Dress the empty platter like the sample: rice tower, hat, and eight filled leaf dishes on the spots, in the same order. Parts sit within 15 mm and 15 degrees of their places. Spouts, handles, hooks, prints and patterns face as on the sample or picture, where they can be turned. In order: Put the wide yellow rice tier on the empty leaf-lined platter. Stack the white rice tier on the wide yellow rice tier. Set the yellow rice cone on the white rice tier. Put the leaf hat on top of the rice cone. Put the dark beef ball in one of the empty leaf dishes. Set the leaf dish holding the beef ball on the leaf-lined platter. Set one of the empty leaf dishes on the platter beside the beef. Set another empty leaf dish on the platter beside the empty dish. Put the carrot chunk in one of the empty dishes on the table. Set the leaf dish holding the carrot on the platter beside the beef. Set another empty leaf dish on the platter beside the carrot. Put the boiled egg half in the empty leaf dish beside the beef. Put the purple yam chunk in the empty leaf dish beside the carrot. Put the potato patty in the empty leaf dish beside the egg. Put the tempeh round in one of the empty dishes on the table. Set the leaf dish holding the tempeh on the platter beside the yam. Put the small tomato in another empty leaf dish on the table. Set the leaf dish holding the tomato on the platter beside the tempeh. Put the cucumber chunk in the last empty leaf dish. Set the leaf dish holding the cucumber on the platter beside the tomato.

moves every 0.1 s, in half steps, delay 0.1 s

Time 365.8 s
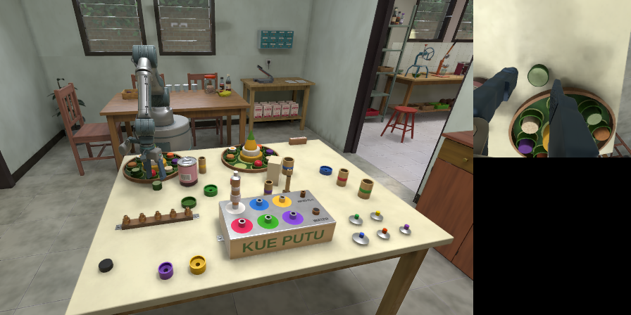C527 R399664510494600502404494526059e391531574

hold
hold
hold
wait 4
R502506502
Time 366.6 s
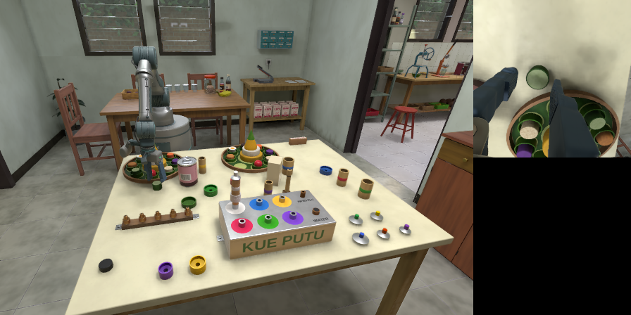C527 R399665510494600502404494526059e392531574

R502516502
R502526502500502502500
R500528502
R504524502
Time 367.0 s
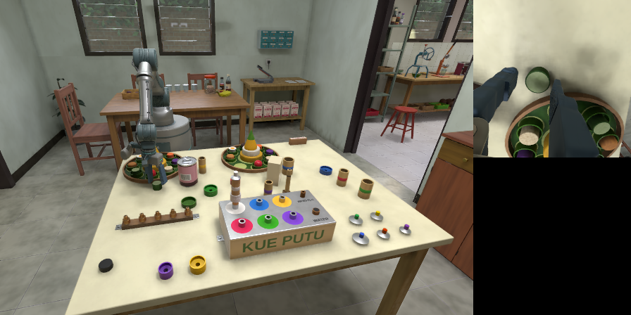C527 R399670510493600502404493527059e393534572

R506516500
hold
hold
hold
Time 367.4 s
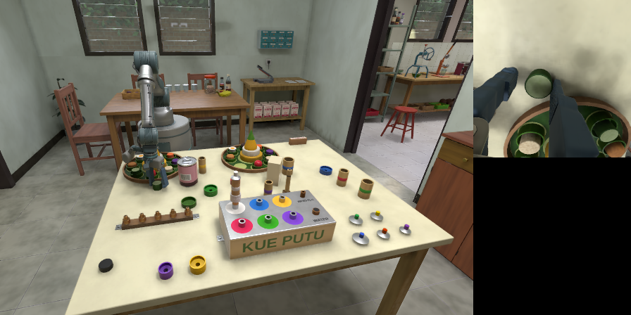C527 R400673510493600502404493527059e393536570

R500498502500500500483
hold
hold
hold
hold
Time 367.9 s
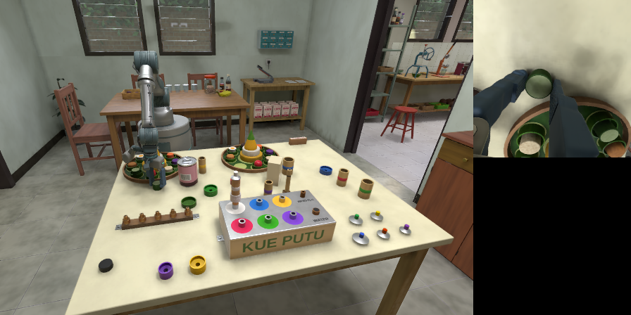C527 R400673510493600502404493527044e393536570

hold
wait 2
R502486500
R508474494
R527462480
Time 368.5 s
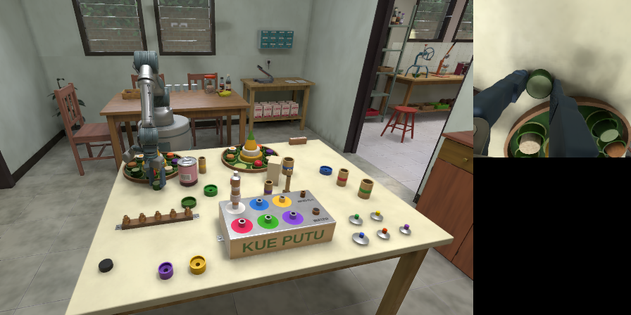C527 R400672510493600502404493527043e393535571

R548458465500500498500
R571460450
R584468441
R590478435
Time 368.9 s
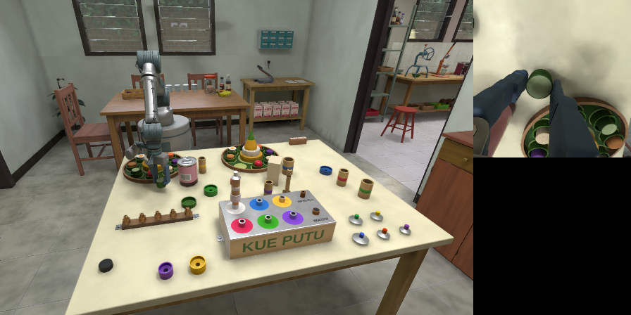C527 R410665503494600502404493527043e397536571

R590484433
R592488431
R590492433
R577498442498498498500
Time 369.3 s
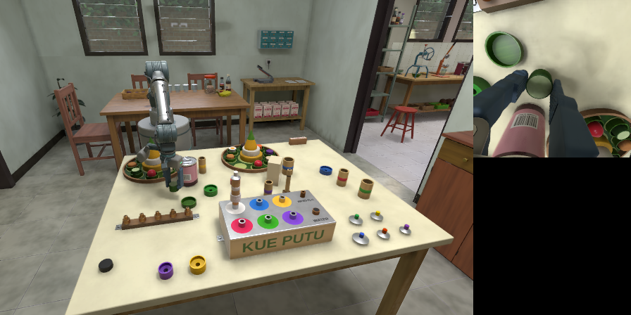C527 R429661488493600503404493527043e407549566

R561502455
R540504472
R521506485
R508502494
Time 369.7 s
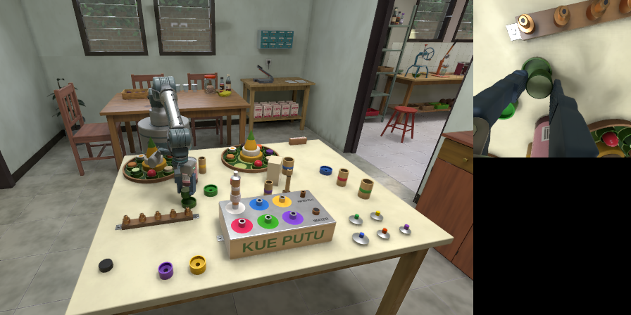C527 R442662478493600503404493527043e414564561

hold
hold
hold
hold
hold
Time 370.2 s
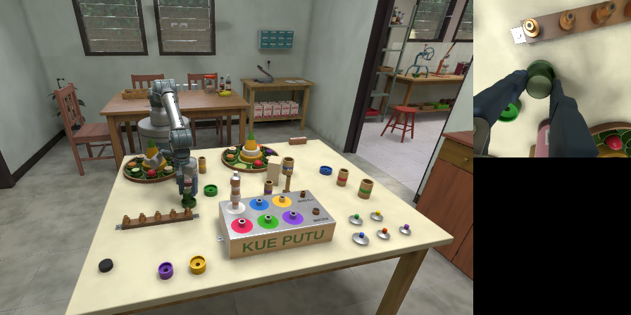C527 R444663477494600502404494527043e414566560

R496498504
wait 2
R498496502
hold
R498498502
R498506504
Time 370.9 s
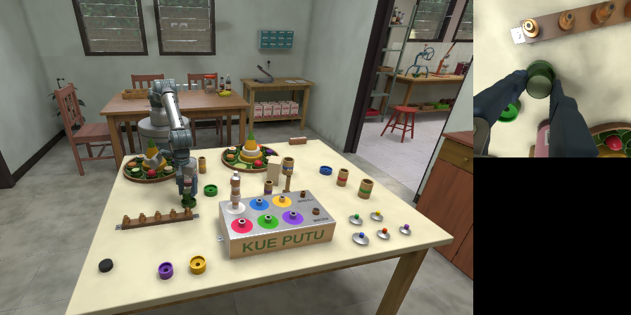C527 R443663477494600502404494527043e414566560

R500518504
R502526504
R502530504
R498524504
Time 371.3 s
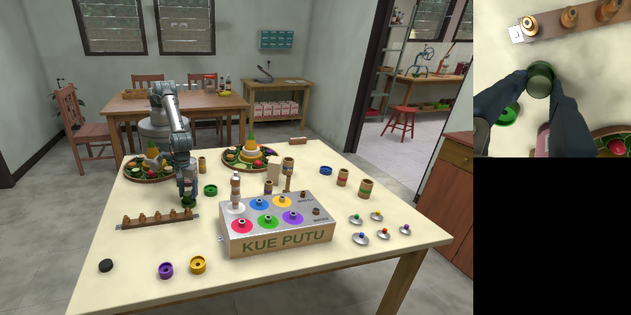C527 R444667477494600502404494527043e415569560

R498518504500500500505
R498508502
hold
hold
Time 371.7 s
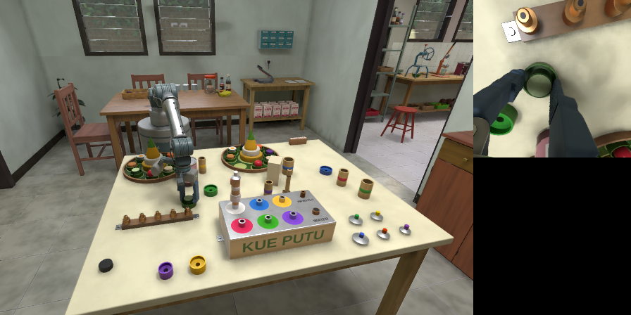C527 R444672477494600502404493527048e415572559

hold
hold
R496486504
R494474504500500500534
R488456505500502502500
